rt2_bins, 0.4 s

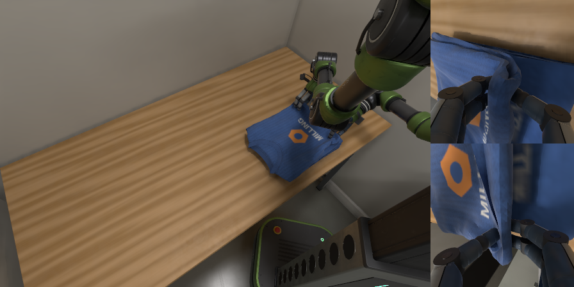R 386 73 936, -34 35 -87, 60 -63 -49, 5, tips 0 -11 142, 12 12 144, -12 11 144. L 526 214 937, -35 34 -87, 62 -62 -49, 3, tips 0 11 143, 12 -10 145, -12 -9 145. Base. Camera -332 463 1769, 56 9 -82, 20 -98 3

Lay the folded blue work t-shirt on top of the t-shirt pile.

0 137 120 117 135 135 128 255 128 128 128 128 128 128 128 128 128 137 119 117 135 136 128 255 128 127 128 128 128 128 128 128 128 128 128 128
